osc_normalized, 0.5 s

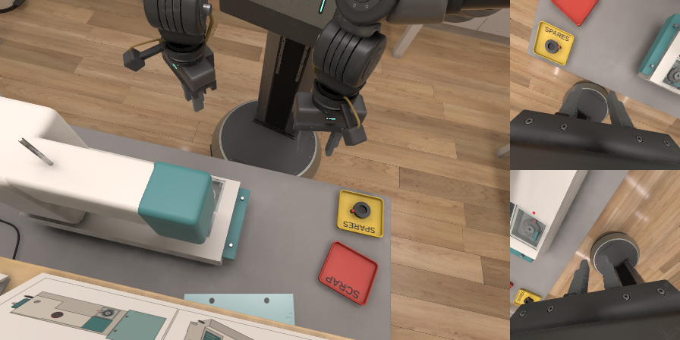R 423 -76 175, 0 0 -100, -48 -88 0, 22. L 413 188 179, 12 10 -99, 41 -91 -4, 45. Camera 731 165 657, -42 -12 -90, -43 90 8

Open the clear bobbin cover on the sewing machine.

[0.254, 0.215, -0.082, -0.009, 0.003, -0.569, 0.59, 0.245, 0.222, -0.212, 0.098, -0.164, 0.487, 0.18]
